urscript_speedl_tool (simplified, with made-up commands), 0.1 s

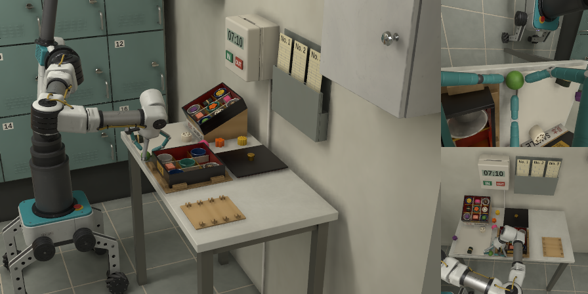R -280 1040 2111, -17 90 40, 10 -38 92, 42, tips 0 -27 168, 24 14 168, -23 14 168. Base. Camera 1047, 0 43 90, 100 0 0

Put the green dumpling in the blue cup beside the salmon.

speedl(in_tool([-0.007, 0.009, 0.018, 0.00, 0.00, 0.00]), a=5)
rq_move(194)
set_thumb([0.000, 0.000, 0.000])
set_index([0.000, 0.000, 0.000])
set_middle([0.000, 0.000, 0.000])
set_base([0.000, 0.000, 0.00])
